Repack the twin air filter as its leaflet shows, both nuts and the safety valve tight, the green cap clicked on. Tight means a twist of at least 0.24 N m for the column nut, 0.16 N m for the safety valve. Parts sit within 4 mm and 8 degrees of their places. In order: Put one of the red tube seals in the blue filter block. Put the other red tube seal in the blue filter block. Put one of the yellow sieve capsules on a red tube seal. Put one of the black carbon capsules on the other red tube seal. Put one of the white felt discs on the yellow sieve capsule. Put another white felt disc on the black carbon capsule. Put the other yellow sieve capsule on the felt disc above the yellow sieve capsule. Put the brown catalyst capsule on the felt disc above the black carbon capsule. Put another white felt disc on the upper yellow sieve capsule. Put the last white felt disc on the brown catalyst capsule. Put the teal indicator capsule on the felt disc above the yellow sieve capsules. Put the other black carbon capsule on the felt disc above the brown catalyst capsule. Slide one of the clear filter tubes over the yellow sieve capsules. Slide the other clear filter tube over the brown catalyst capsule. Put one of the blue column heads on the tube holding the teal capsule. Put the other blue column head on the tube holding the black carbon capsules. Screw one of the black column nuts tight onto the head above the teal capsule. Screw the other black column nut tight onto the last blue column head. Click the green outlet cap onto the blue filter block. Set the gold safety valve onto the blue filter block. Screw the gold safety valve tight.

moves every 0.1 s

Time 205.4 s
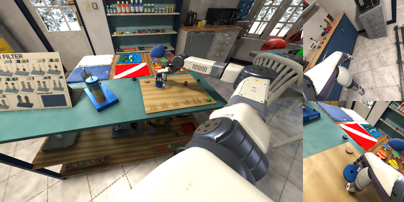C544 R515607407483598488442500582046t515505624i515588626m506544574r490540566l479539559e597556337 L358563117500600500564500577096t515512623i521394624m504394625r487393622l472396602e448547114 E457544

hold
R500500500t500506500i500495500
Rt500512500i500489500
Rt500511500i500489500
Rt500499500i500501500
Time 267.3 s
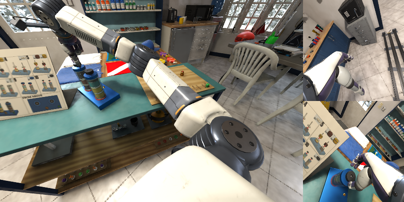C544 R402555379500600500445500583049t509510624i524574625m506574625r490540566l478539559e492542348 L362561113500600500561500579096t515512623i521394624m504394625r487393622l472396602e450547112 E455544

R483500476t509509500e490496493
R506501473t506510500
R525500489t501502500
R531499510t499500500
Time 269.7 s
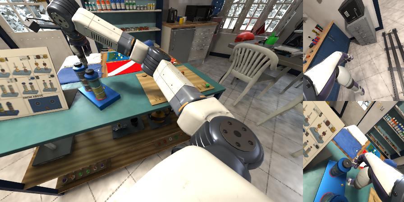C544 R416556377500600500445500584039t515519624i524573625m506574625r490540566l478539559e504546355 L362562113500600500561500579096t515512623i521394624m504394625r487393622l472396602e451547112 E455544

R499500501
R493500507500499500500
R488500512500497500500
R488500509500490500500
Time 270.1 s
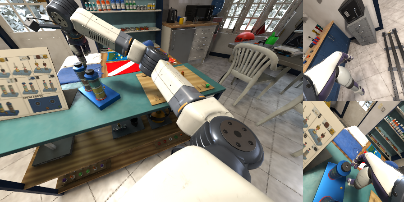C544 R413556381500600500442500582040t515519624i523575625m506574625r490540566l478539559e502545354 L362562113500600500561500579096t515512623i521394624m504394625r487393622l472396602e451547112 E455544

R491499502500484500500
R492499497500481501500
R492500495500481501500e502500501
R492501495500481500500
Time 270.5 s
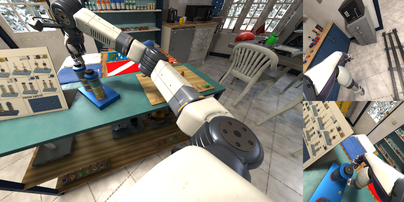C544 R409556379500600500423500564040t515519624i523575625m506574625r490540566l478539559e501545353 L362562113500600500561500579096t515512623i521394624m504394625r487393622l472396602e451547112 E455544

R493500495500482500500
R494500495500485500500
R495500497500489500500
R497500499500493501500
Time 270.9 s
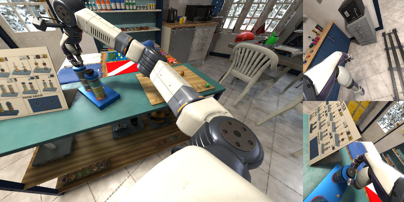C544 R407556378500600500413500548040t515519624i523575625m506574625r490540566l478539559e500546353 L362562113500600500561500579096t515512623i521394624m504394625r487393622l472396602e451547112 E455544

R499500499
R500500500500499500500
R500500500
hold
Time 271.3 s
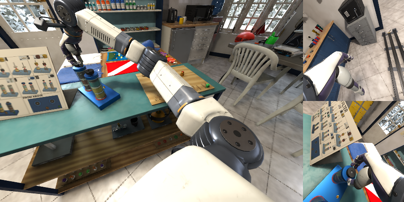C544 R407556378500600500411500546040t515519624i523575625m506574625r490540566l478539559e500546353 L362562113500600500561500579096t515512623i521394624m504394625r487393622l472396602e451547112 E455544

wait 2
Rt500505500i500495500m500495500
R500501500
Rt500505500i500495500m500495500
R500501501500501500500t500499500i500495500m500495500
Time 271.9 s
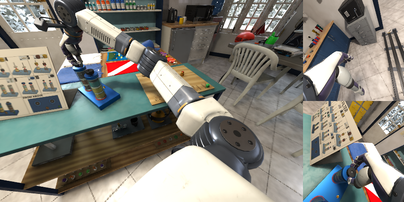C544 R407556378500600500411500546031t515523625i523570625m506569625r490540566l478539559e500546353 L362562113500600500561500579096t515512623i521394624m504394625r487393622l472396602e451547112 E455544

R500500501500506500500t500499500i500495500m500495500
R500500501500512500500i500499500m500495500
R500500500500516500500t500502500i500499500m500499500
R500500500500517500500t501516496i499493498m500494497r500500499l501500499
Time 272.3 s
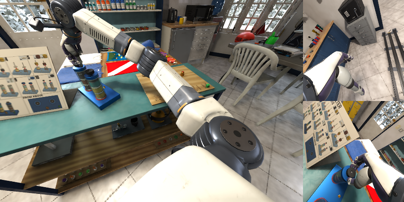C544 R407556378500600500417500555030t515521625i524567626m506565626r490540566l478539559e500545353 L362562113501600500561500579096t515512623i521394624m504394625r487393622l472396602e451547112 E455544

R500500500500517500500t503528492i498487496m500489495r500500497l501500497
R500500500500517500500t503526492
R500499500500517499500t505526492i498487496m499489495r500500497l501500497
R500499500500517499500t506529490i498485495m499487494r500500497
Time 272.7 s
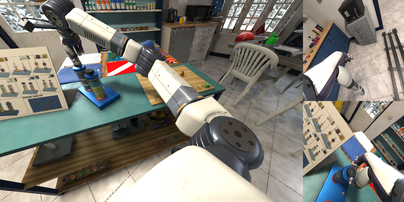C544 R407556378500600500434500575026t512524624i524566625m507565625r490540563l479539556e498544351 L362562113500600500561500579096t515512623i521394624m504394625r487393622l472396602e451547112 E455544

R500499501500517500500t508532488i498484494m499485493l501501498
R500499500501517500500t508534487i498483494m499485493r500500497l500500498
R500499500501517500500t509534487l500500498
R500499501500517500500r500501497l500500498e491492493
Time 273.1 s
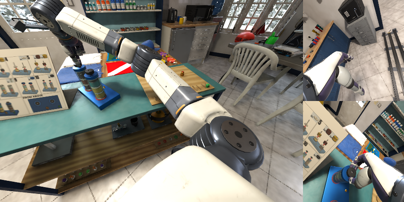C544 R407556378500600500454500589024t511525624i525565625m506564625r490540559l479539554e494543349 L362562113500600500561500579096t515512623i521394624m504394625r487393622l472396602e451547112 E455544

R500499501500517500500
R500499501500517500500t511534487l500501499
R500499501500517500500t512534487r499501499l500501499
R500499501500517500500
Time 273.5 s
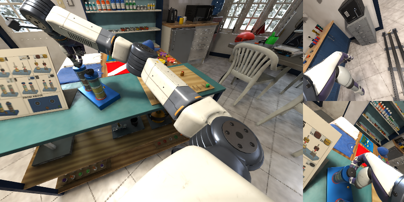C544 R407556378500600500473500596024t510525624i525565625m506564624r490541557l479540552e490540346 L362562113500600500561500579096t515512623i521394624m504394625r487393622l472396602e451547112 E455544

R500499501500517500500
R500499501500517500500t514534487r500501499l500501499
R500499501500518499500
R500499501501518499500
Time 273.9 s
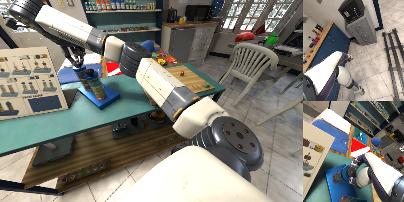C544 R407556378500600499499501600024t510525624i526564625m506564624r490542556l478541551e484539342 L362562113500600500561500579096t515512623i521394624m504394625r487393622l472396602e451547112 E455544

R500499501501518500500t515534486i495484494r500501499l500501500
R499499501500516500500
R499499501500511500500
Rt517535486i497483494m500487494
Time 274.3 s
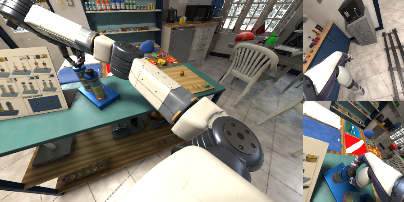C544 R407556378500600500518500598023t510525624i524565625m505563624r490543556l478542551e479537336 L362562113500600500561500579096t515512623i521394624m504394625r487393622l472396602e451547113 E455544

hold
hold
Rt510518495i498491497m500493497
R499498502t499500500i499500500m499500500
Rt500498500i499502500m500502500
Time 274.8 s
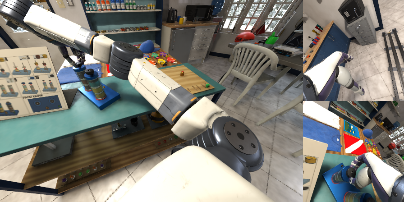C544 R408556378500600500520500598024t510524624i525565625m506563624r490543556l478542551e479537336 L362562113500600500561500579096t515512623i521394624m504394625r487393622l472396602e451547112 E455544

Rt501497500i500505500m500504500
Rt503494499i500510500m500510500r500499502l500499501
Rt506495500i500507500m500508501r500497503l501498505
Rt506498501m501506501r500498506l500499503
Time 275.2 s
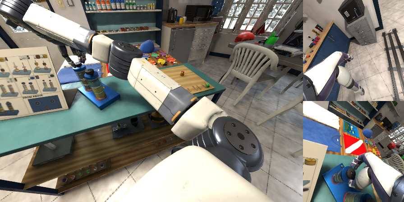C544 R407555378500600500521500598040t511517623i524574625m505572625r490541558l478541553e478536336 L362562113500600500561500579096t515512623i521394624m504394625r487393622l472396602e451547112 E455544

Rt503501501r500499504l501499505
Rt501502500l501499504
R499501499t500502500r500500502
Rr500500502l500499502
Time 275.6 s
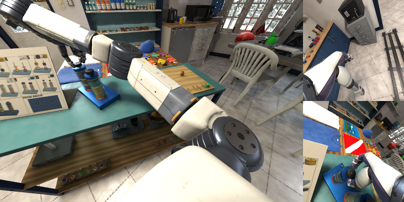C544 R407556378500600500521500598040t515518624i524574625m506574625r490540562l479539558e478536335 L362562113500600500561500579096t515512623i521394624m504394625r487393622l472396602e451547112 E455544

Rt500501500r500500502
Rr500500502l500500501
Rr500500502
Rr500500502
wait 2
R501495500
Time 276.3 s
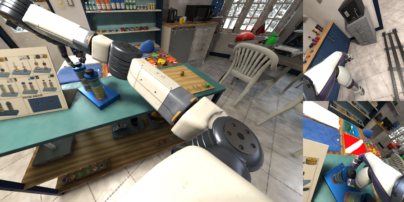C544 R407556378500600500521500598040t515519624i524574625m507574625r490540566l478539559e478536335 L362562113500600500561500579096t515512623i521394624m504394625r487393622l472396602e451547112 E455544

R502486499
R504482498500497500500
R505485497500491500500
R506490497500485500500e520498518
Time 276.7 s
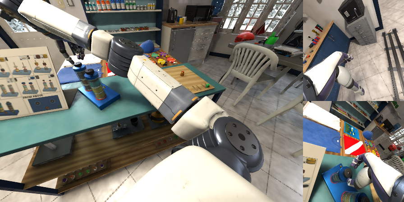C544 R408551377500600500518500598040t515519624i524574625m507574625r490540566l478539559e480534336 L362562113500600500561500579096t515512623i521394624m504394625r487393622l472396602e451547113 E455544

R507494498500482500500
R507495497500481500500
R507496496499480500500
R507496497499480500500
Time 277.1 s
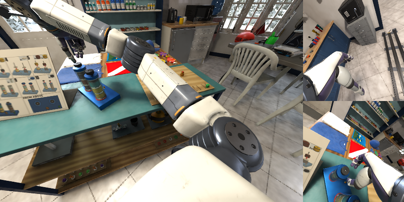C544 R411548376500600500489500599040t515519624i524574625m507574625r490540566l478539559e489535344 L362562113500600500561500579096t515512623i521394624m504394625r487393622l472396602e451547112 E455544

R507498498499480500500
R513499498500482500500
R523500497500486501500
R537503498499491502500e542511522
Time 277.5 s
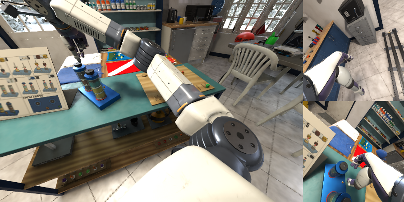C544 R417547375500600500464500593040t515519624i524574625m507574625r490540566l478539559e499539351 L362562113501600500561500579096t515512623i521394624m504394625r487393622l472396602e451547112 E455544

R549508501498495502500
R556511503
R559512504499500502500
R559513504499500502500e565511512
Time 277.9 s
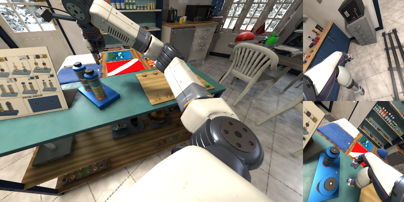C544 R438551375497600499460499592040t515519624i524574625m507574625r490540566l478539559e521545359 L362562113500600500561500579096t515512623i521394624m504394625r487393622l472396602e451547112 E455544

R559514504498500502500e566508507
R558513503498499501500e564508501
R558513503498499501500
R558513504498500502500
